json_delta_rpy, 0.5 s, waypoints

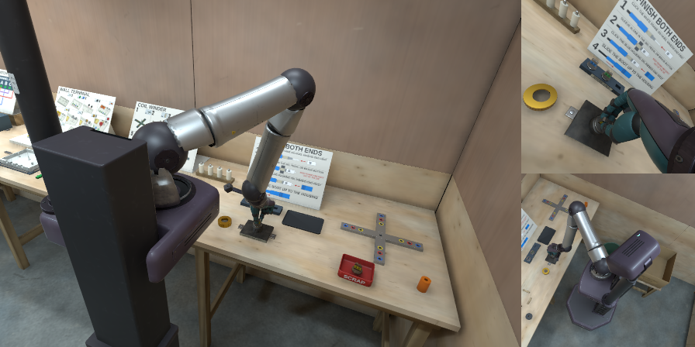R 461 -89 60, 0 1 -100, 100 2 0, 3, tips 14 37 124, 23 55 125, 5 55 125, -11 43 56, -22 42 51. Base. Camera -402 -387 786, 82 28 -50, 36 -93 7

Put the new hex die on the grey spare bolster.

{"arm": {"position": {"x": -0.5, "y": -0.5, "z": -1.1}, "rotation": {"roll": -0.4, "pitch": -0.4, "yaw": 0.0}, "grip": 0.15, "thumb": {"thumb_x": -0.1, "thumb_y": -5.6, "thumb_z": 0.6}, "index": {"index_x": 0.2, "index_y": 6.1, "index_z": 0.4}, "middle": {"middle_x": 0.1, "middle_y": 6.0, "middle_z": 0.4}, "ring": {"ring_x": 0.2, "ring_y": -0.1, "ring_z": 0.0}, "little": {"little_x": 0.8, "little_y": -0.8, "little_z": 0.8}}, "base": {"forward": 0.1, "left": -0.2, "turn_left": 0.0}}
